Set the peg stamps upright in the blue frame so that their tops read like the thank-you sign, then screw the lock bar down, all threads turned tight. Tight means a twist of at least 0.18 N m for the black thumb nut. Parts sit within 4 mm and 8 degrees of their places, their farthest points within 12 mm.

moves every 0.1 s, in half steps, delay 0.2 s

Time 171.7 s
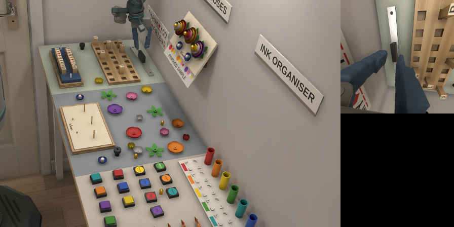C539 R498746656513599509401514492026e423632604

R503500495491468504500
R502502494492472502500
R500508496494480501500
R499516497496488502500
R498518499
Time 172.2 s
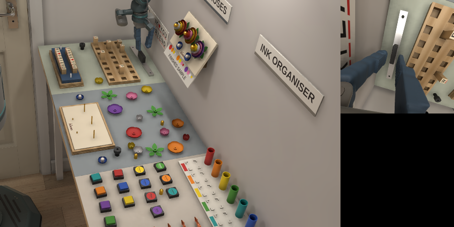C539 R499747654507600504408508463026e425637604

R498510499
R497502498
R497500498
hold
hold
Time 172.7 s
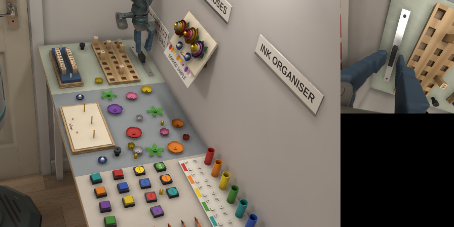C539 R499750654506600503409507459026e426641605

hold
R499502502
R500508504
R498518506
R500522504
R499526502
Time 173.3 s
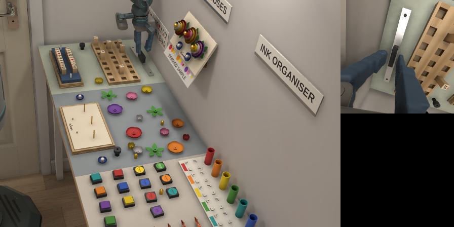C539 R499751655506600503409507459026e426643605

R500522500
R500514500
hold
hold
R498496499500500500474
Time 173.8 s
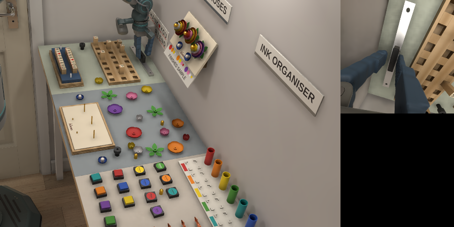C539 R500758656506600503409507459026e427648606

hold
hold
R497498498
hold
hold
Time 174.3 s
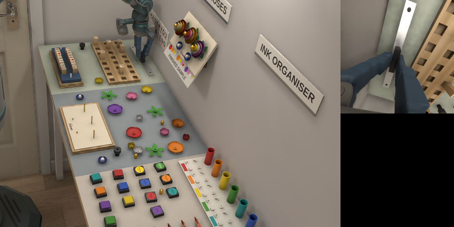C539 R500758656506600503409507459013e427648606

hold
hold
R497500498
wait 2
R497488498
R497476498
R498450499
R497434498
R489426495
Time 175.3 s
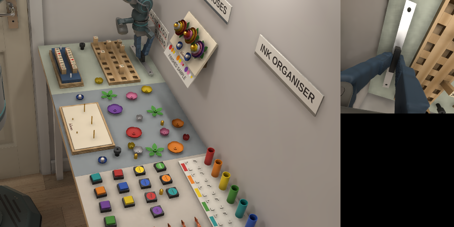C539 R500756656506600503409507459013e427647606

R474434488
R452454479
R429478470499502502500
R415492465
R414494464500502504500
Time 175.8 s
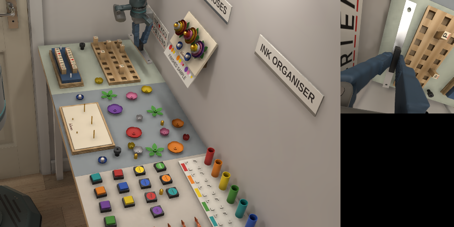C539 R495741654506600503409507460013e422631604

R412496463
R413498462500502504500
R411496461498502503500
R411496461498502503500
R412496463498502503500
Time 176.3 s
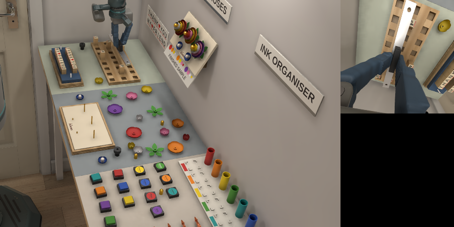C539 R473741645505600503408505461013e413613600

R412496463
R412496463498502503500
R411496461500502504500
R413496462498500506500
R413496462
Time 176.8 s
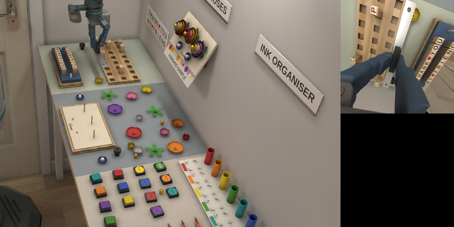C539 R450741635503600501407503463013e403602597

R415498463498502503500
R418498465498502503500
R435504471
R457510482
R478512491
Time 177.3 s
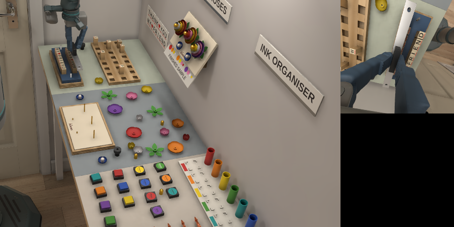C539 R428741626500600500407500464013e394594595

R493508496499500502500
R499502497
hold
hold
hold
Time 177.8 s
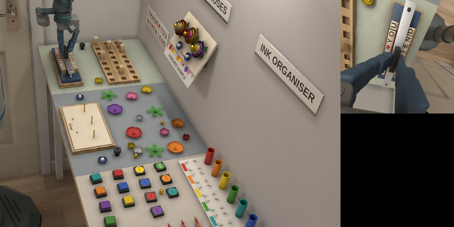C539 R422744624499600499407499464013e393594596

R498498499
hold
R500498500
hold
hold
hold
